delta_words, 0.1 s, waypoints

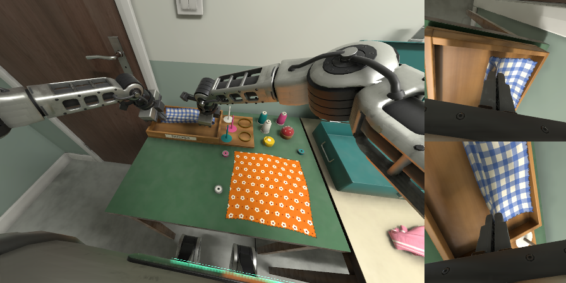R -20 403 457, -3 90 44, 17 -43 89, 2. L -216 406 484, 15 90 41, 8 -43 90, 2. Base. Head 9 50. Camera 1238, 0 76 65, 100 0 0

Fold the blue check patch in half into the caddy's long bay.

R left 4 down 14 near 34 tipnear 2 close 2 L left 4 down 14 near 34 tipnear 2 open 1 B500500500 E499499
